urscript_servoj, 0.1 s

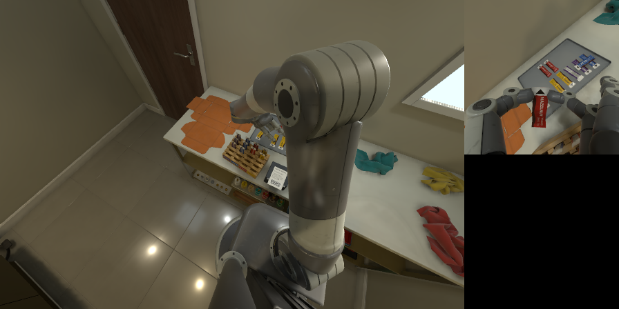R joints -47 26 -5 116 -88 52 -130, 598 240 1056, 69 -32 -65, -63 -70 -33, 23, tips 0 -26 158, 30 113 166, 0 20 160, -30 115 165. Torso joints 806. Base. Camera 0 184 1658, 45 21 -87, 41 -91 0
servoj([-0.8254, 0.4545, -0.0799, 2.0280, -1.5395, 0.9124, -2.2751])
rq_move(217)
set_thumb([0.000, -0.026, 0.158])
set_index([0.030, 0.113, 0.166])
set_middle([0.000, 0.020, 0.160])
set_ring([-0.030, 0.115, 0.165])
set_torso([0.806])
set_base([0.000, 0.000, 0.0000])

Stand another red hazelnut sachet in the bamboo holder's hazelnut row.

servoj([-1.0375, 0.4591, -0.1285, 2.1790, -1.8202, 1.1337, -2.2112])
rq_move(242)
set_thumb([0.000, -0.024, 0.157])
set_middle([0.000, 0.018, 0.159])
set_ring([-0.030, 0.114, 0.165])
set_base([0.000, 0.000, 0.0003])
